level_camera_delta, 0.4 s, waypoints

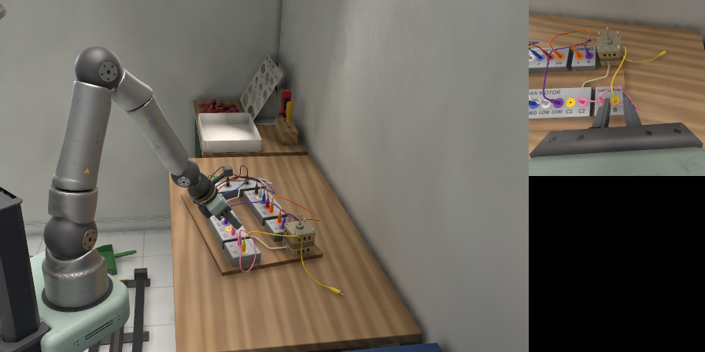R -45 786 1327, 60 77 22, 39 -4 -92, 23. Base. Camera 1805, 2 43 90, 100 -5 0

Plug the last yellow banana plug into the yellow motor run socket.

R552477486468478472500 B500500500
